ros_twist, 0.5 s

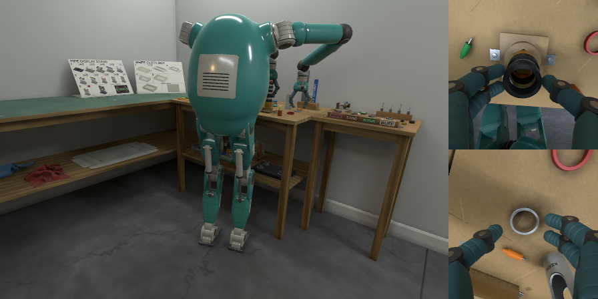R 392 -333 822, -1 -1 -100, -21 98 0, 50, tips 0 -34 145, 12 33 147, -12 33 147. L 309 -153 886, 1 0 -100, -33 -94 -1, 44, tips 0 31 146, 12 -29 147, -12 -30 147. Base. Camera -1320 -392 1074, 90 28 -32, 31 -95 3

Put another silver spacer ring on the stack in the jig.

right_twist: {linear: {x: 0.000, y: 0.000, z: 0.000}, angular: {x: 0.00, y: 0.00, z: 0.00}}
right_gripper: {position: 0.050}
right_thumb: {thumb_x: 0.000, thumb_y: 0.000, thumb_z: 0.000}
right_index: {index_x: 0.000, index_y: 0.000, index_z: 0.000}
right_middle: {middle_x: 0.000, middle_y: 0.000, middle_z: 0.000}
left_twist: {linear: {x: 0.000, y: 0.000, z: 0.020}, angular: {x: 0.00, y: 0.00, z: 0.00}}
left_gripper: {position: 0.050}
left_thumb: {thumb_x: 0.000, thumb_y: 0.004, thumb_z: 0.000}
left_index: {index_x: 0.000, index_y: -0.002, index_z: 0.000}
left_middle: {middle_x: 0.000, middle_y: 0.000, middle_z: 0.000}
cmd_vel: {linear: {x: 0.000, y: 0.000}, angular: {z: 0.000}}
